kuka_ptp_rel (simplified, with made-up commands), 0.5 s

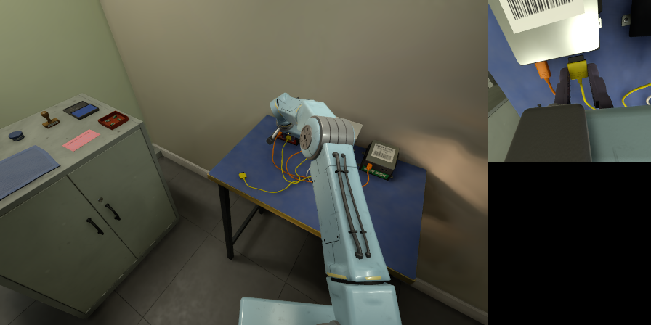R joints -5 64 11 52 -47 58 39, 803 79 59, 33 -18 -93, -47 -88 1, 24. Torso joints 540. Base. Camera 20 192 679, 70 6 -71, 9 -100 0

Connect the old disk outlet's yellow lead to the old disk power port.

PTP_REL {A1 0.16, A2 1.07, A3 -0.30, A4 -2.14, A5 -0.13, A6 0.58, A7 -1.06}
GRIP(0.0)
